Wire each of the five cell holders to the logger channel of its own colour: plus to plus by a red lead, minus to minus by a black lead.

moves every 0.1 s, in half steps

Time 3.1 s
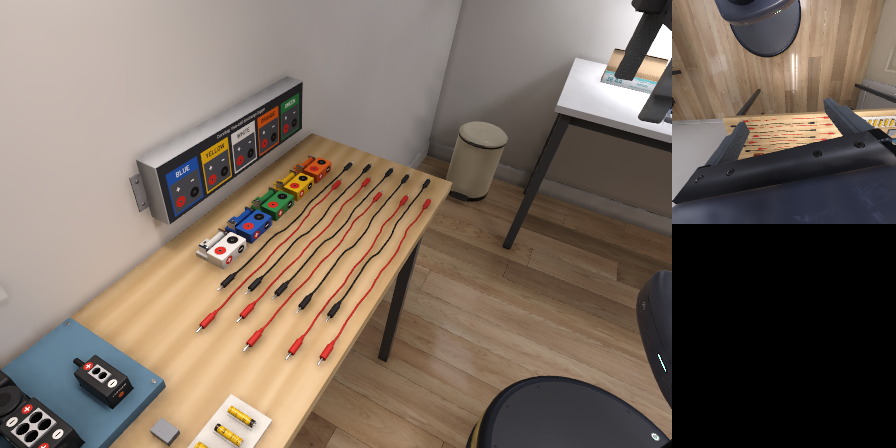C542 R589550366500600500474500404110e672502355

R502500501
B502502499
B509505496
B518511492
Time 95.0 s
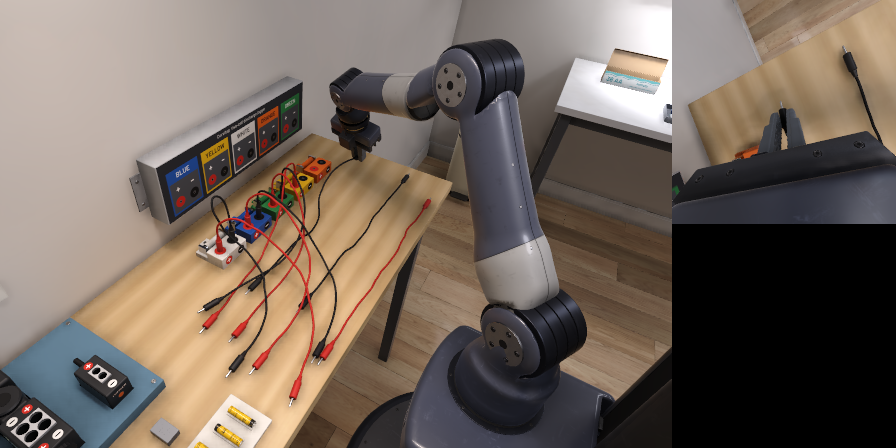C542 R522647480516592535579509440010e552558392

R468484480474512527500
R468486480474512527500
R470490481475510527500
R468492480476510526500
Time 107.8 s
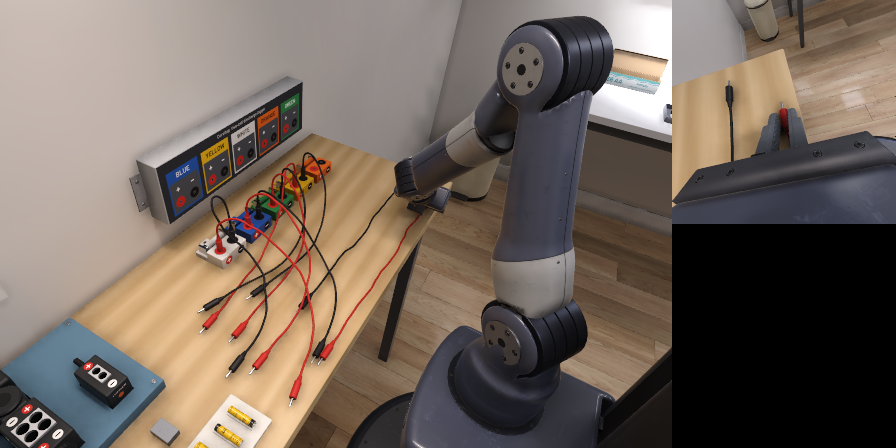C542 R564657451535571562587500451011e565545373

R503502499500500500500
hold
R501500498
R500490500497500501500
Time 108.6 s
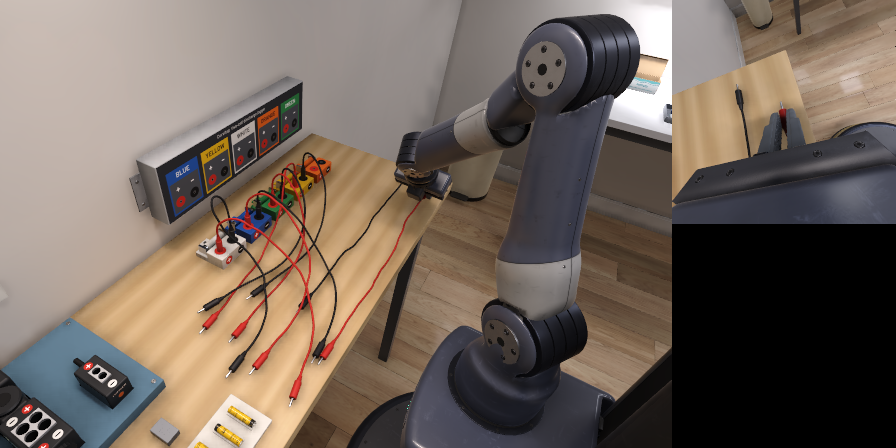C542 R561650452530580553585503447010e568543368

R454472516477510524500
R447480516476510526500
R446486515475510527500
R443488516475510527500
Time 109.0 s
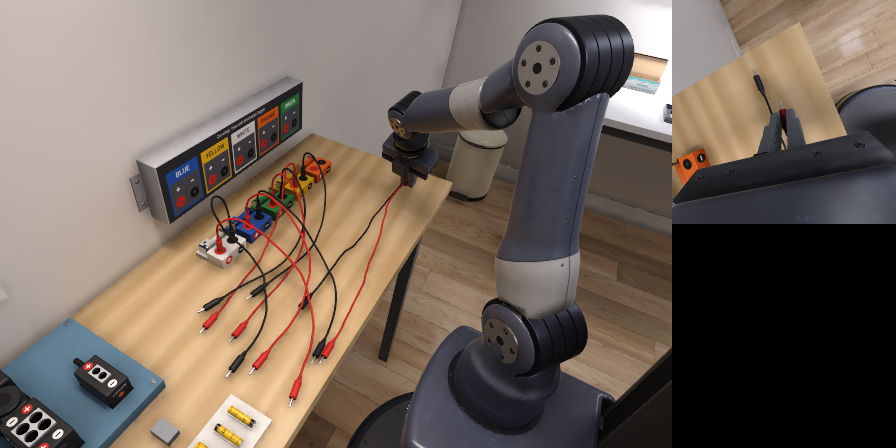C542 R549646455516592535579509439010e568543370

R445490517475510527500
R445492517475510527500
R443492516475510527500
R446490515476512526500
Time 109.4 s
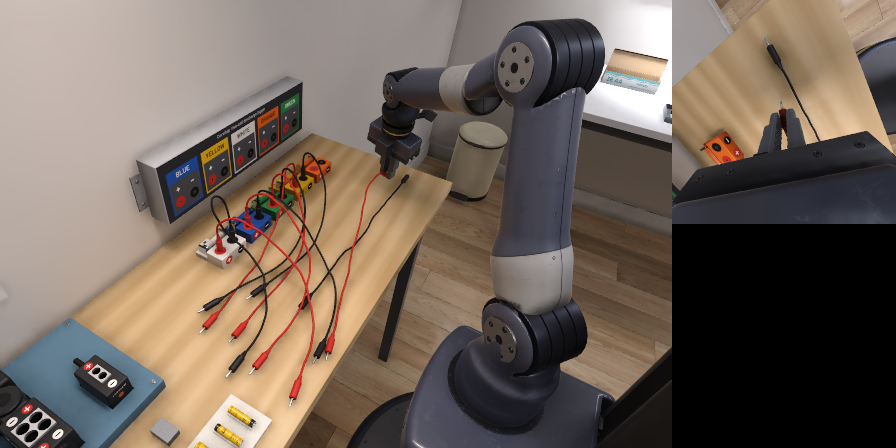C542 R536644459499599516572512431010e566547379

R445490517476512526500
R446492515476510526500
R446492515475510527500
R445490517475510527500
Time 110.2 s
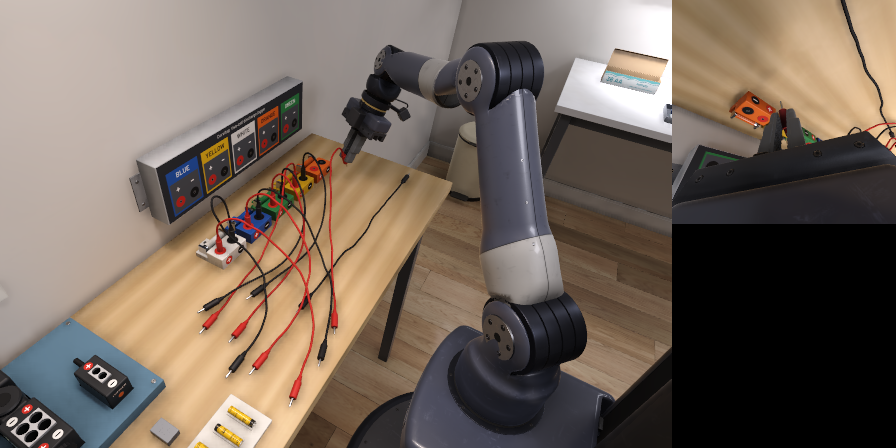C542 R511640466461590483555508417010e561560399

R446492515475510527500
R446494515475512527500
R446496515476512526500
R454502513480510523500
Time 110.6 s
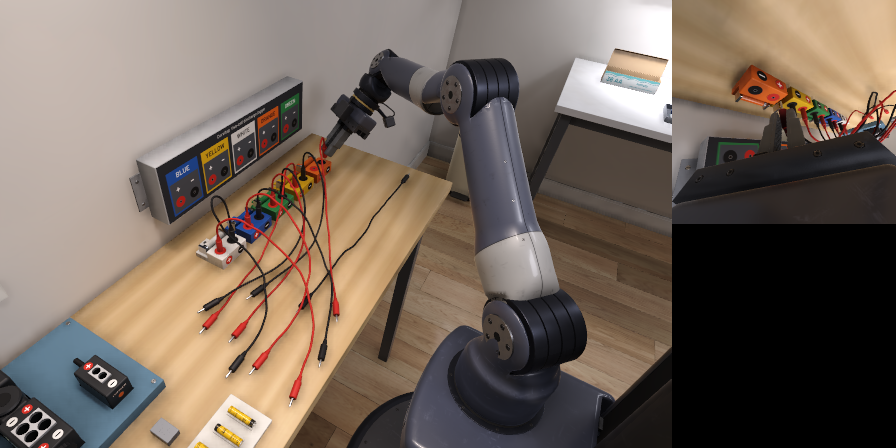C542 R500639470443577471547502412010e559570409

R463506509485506519500
R476512505491504511500
R487518502
R496514500
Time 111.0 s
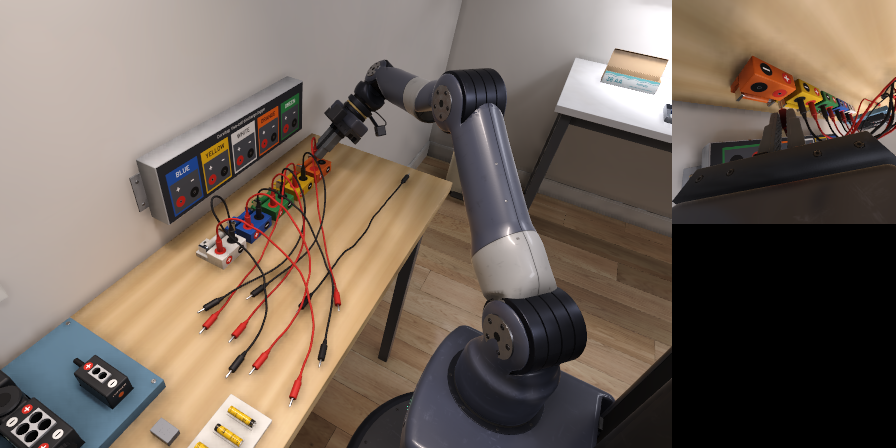C542 R495643471437571469545500410010e558575413

R500508500500500500500
R501504498
hold
hold
hold
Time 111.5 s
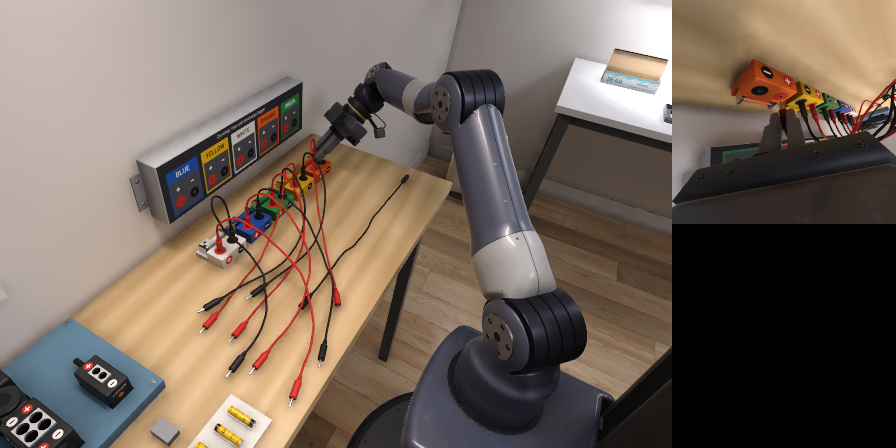C542 R495644471437571469544500410010e558576414

hold
hold
hold
R502498497
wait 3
R501502498
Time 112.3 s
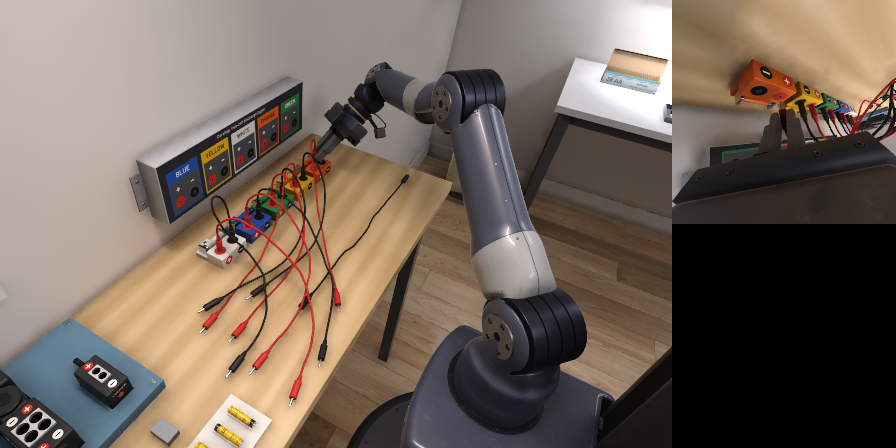C542 R495644471437571469544500410010e558576413

R499508497
R499510497
R499510497
R501510498
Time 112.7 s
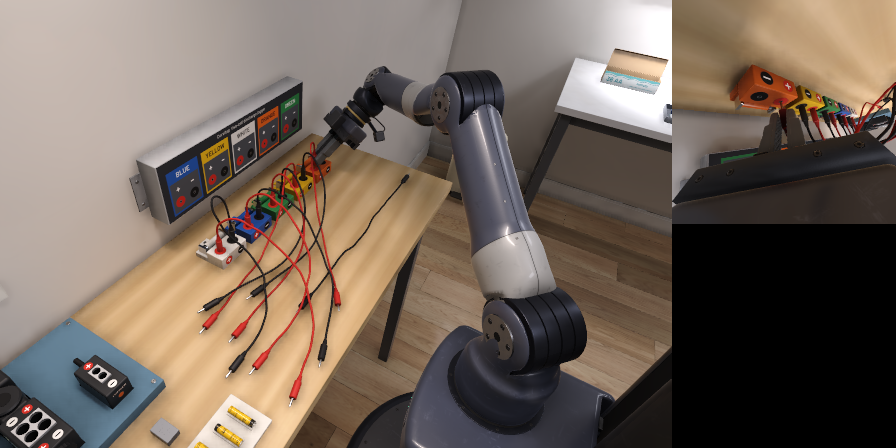C542 R495646471437571469544500410010e558576414

R501512498
R501516498
R501520498498500499500
R501522498
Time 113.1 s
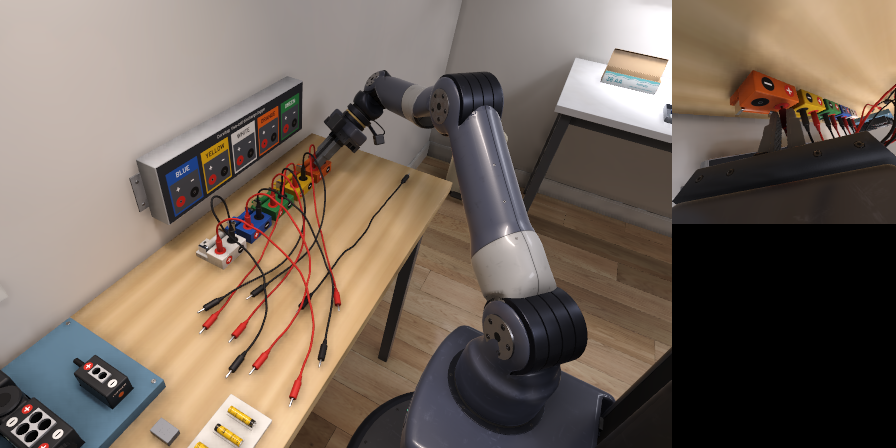C542 R495648471436570468545500411010e558577415

R501526498
R501526498
hold
R499512497
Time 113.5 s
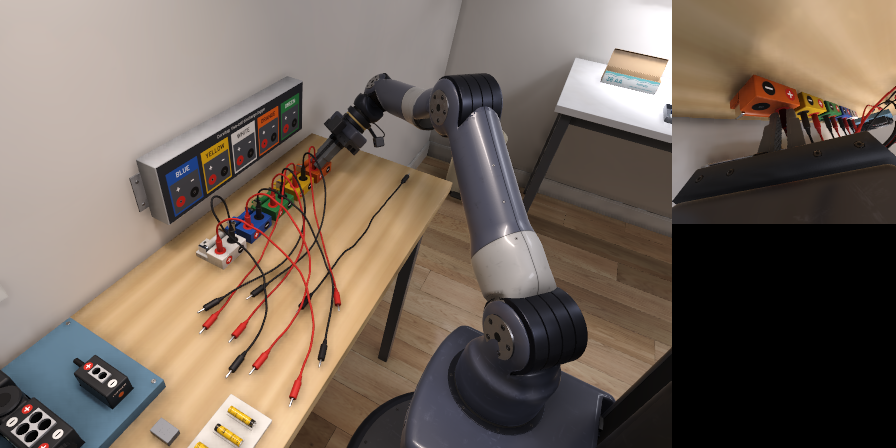C542 R495649471436569468545500410010e558578415

R499504497
R499502497
hold
hold
R501498498500500500500
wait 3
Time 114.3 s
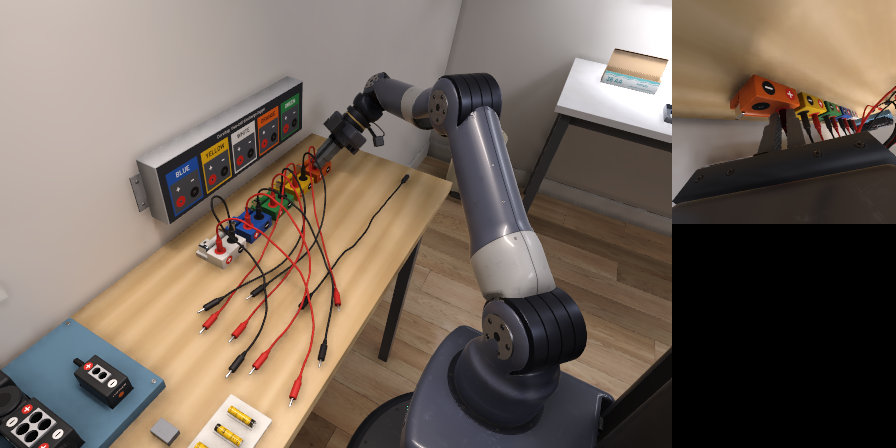C542 R495649471436570468545499410010e557578415

R501498498500500500510
R501498498500500500507
hold
hold
R503494499
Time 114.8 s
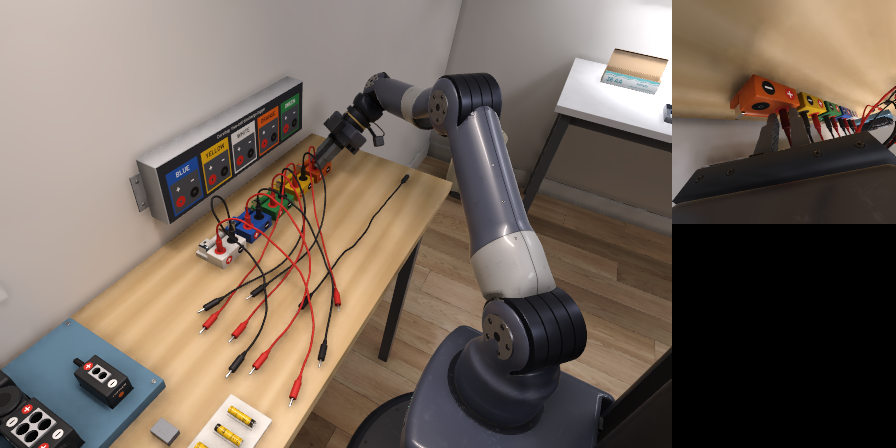C542 R495649471436570468545499410017e557578415

R510484503501500498500
R518474505504500497500
R521466507509498491500
R527464508515494485513
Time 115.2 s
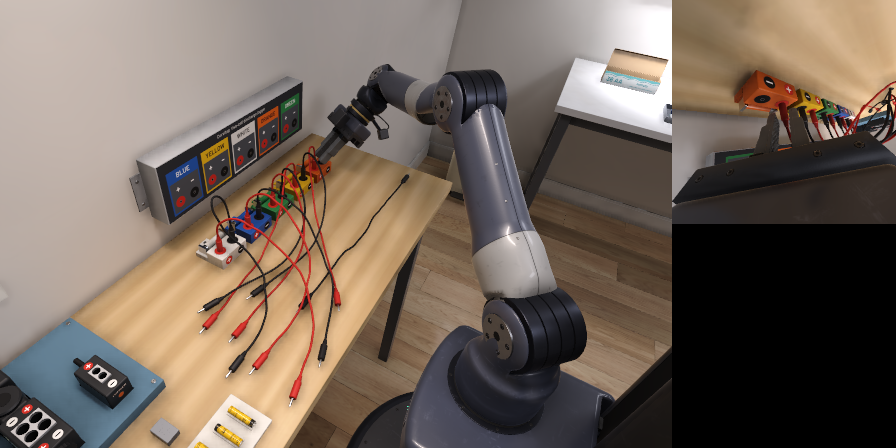C542 R498644472439573470545501411017e559575413

R533466507518490480500
R540470506523490476500
R544478504524490474500
R547482501524490474500
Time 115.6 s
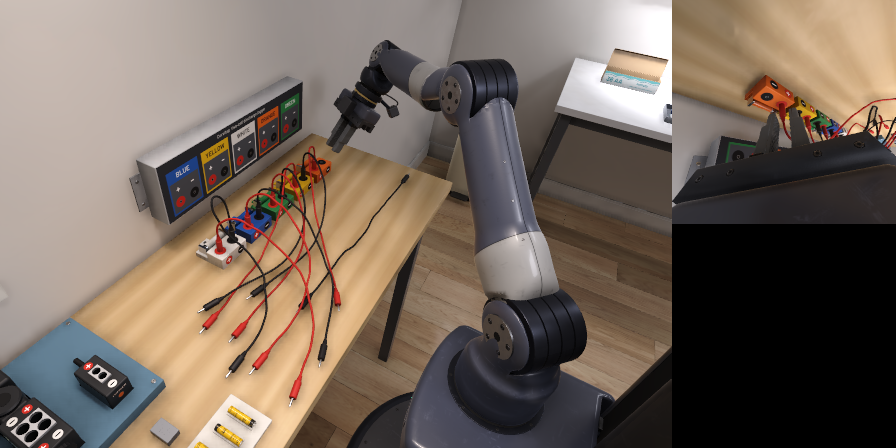C542 R506638474454586479552506415018e559569408

R547486501525490475500
R547488501525488475500
R550492501524490474500
R550496501523490476500
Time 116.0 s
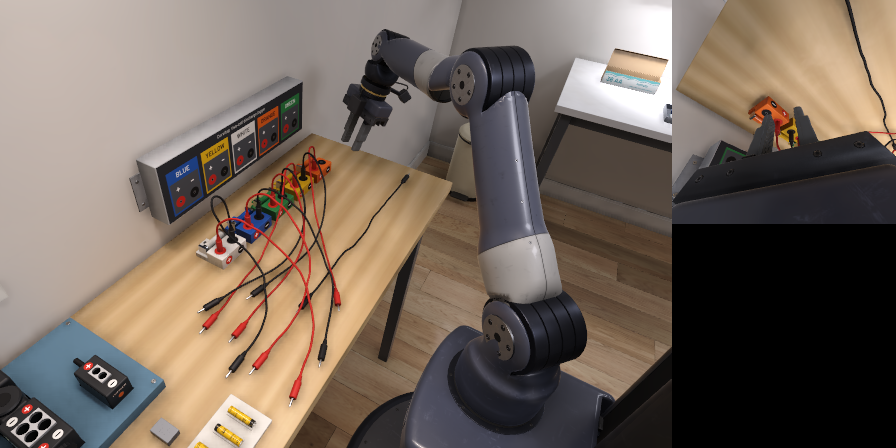C542 R517636475473596493560511421030e561562401

R549498498523490476500
R549498498524490474500
R548498497524490474500
R548498500524490477500
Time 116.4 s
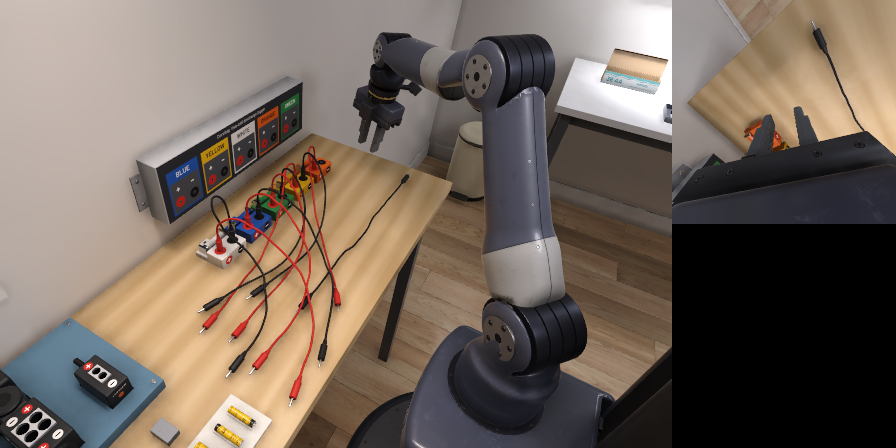C542 R527636475491599509568512428030e562556393

R548498500524490477500
R549500498524490474500
R549500498524490474500
R548502500523490476500
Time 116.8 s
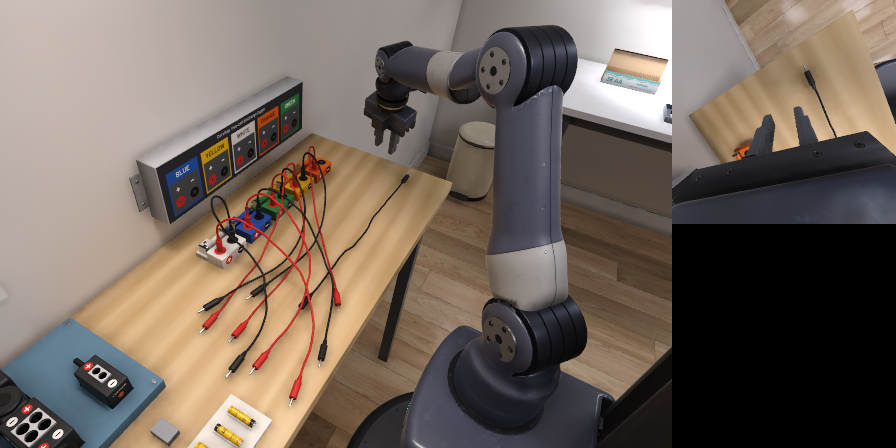C542 R538636475508596527576512436030e564551385

R548504500524490474500
R547510499524490474500
R545516498523490476500
R539524499524490477500
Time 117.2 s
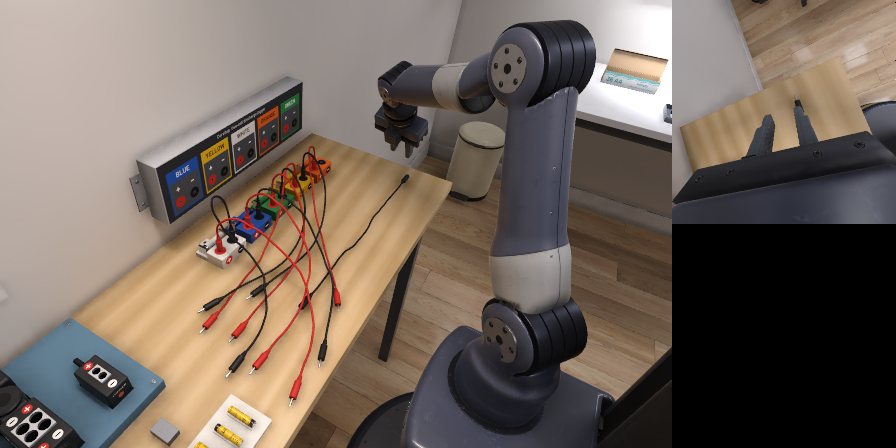C542 R549639475522587544582507444030e565548380

R532532500525490475500
R522536498523490476500
R510536499518492480500
R503530499512494486500
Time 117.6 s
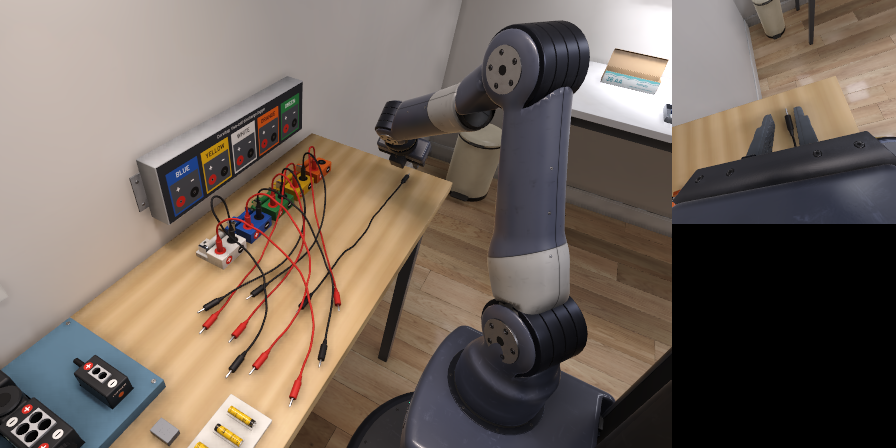C542 R554646475532574560587502451030e563549381

R500526500507496492500
R503520499
R503514499
R500508500
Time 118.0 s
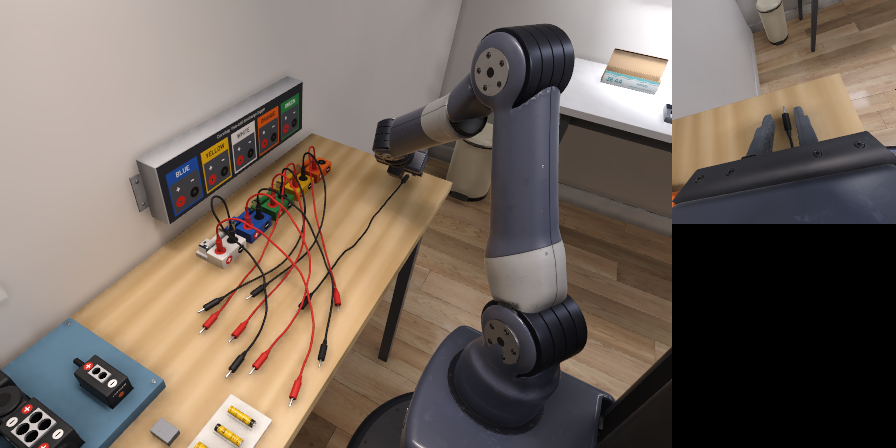C542 R554651475534571562588500452030e561550384

R500504500
hold
hold
R502508501500502500487
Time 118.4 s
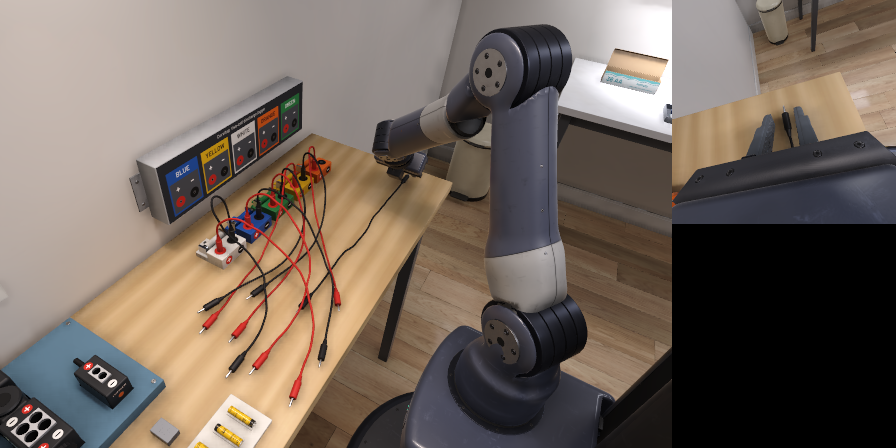C542 R554652475534571562588500452029e561551384

R501518503500504500500
R501522503
R499520502
R500514500
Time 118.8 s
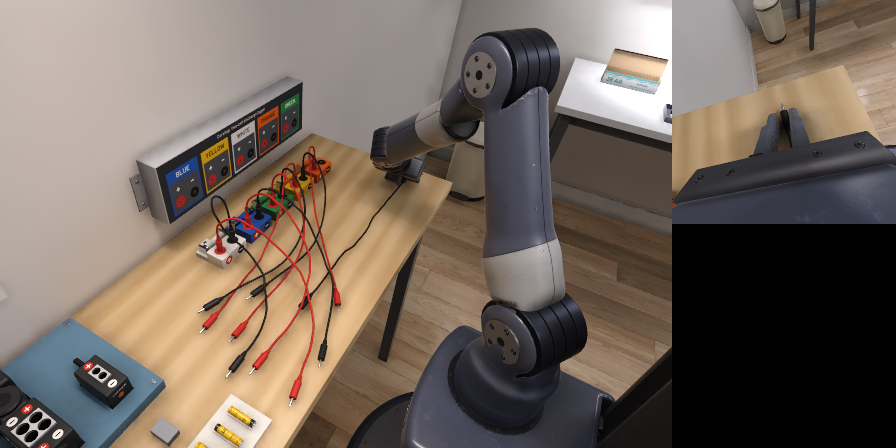C542 R553656475535571562587500451017e559553387

R501510498
R501506498
hold
hold
R500502500500500500483
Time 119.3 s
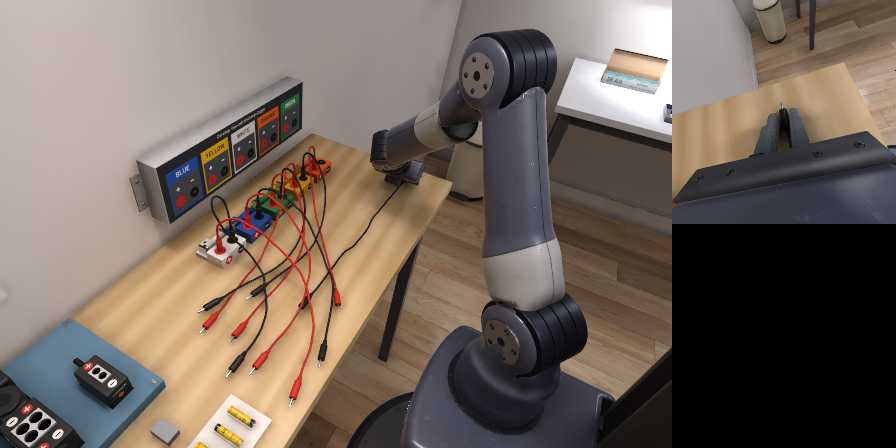C542 R554657475535570562587500451017e559553388

hold
hold
R503502499
R503500499
